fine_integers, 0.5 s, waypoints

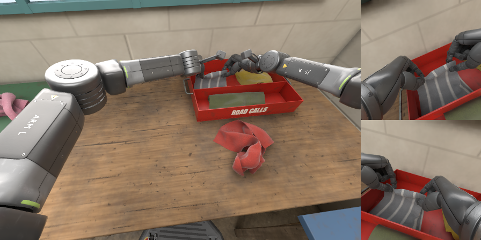R 721 -148 878, 13 49 -86, 96 14 23, 0, tips 17 40 123, 16 55 124, 7 45 63, -10 43 56, -22 42 51. L 709 -52 878, 26 -32 -91, -96 -14 -23, 0, tips 12 -41 124, 16 -55 126, 7 -45 62, -10 -43 56, -22 -42 51. Base. Head 4 46. Camera 132 4 1295, 60 5 -80, 7 -100 -1
72126,-14847,87778,-17909,-21993,-7105,0,1670,4027,12321,1638,5514,12442,651,4515,6265,-1007,4317,5559,-2182,4167,5107,70867,-5151,87803,22340,-20110,6448,0,1214,-4110,12375,1622,-5503,12551,677,-4467,6230,-977,-4294,5609,-2163,-4189,5112,0,0,0,701,8037

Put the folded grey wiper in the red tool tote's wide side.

73749,-14574,86649,-18650,-21396,-7949,0,1731,5757,11606,1927,3813,11714,643,4488,6320,-1021,4346,5537,-2100,4081,5180,72504,-4798,86693,22156,-20226,6324,0,1769,-6088,11593,2005,-3492,11654,674,-4474,6230,-986,-4308,5578,-2129,-4193,5120,-5,15,2,716,8038
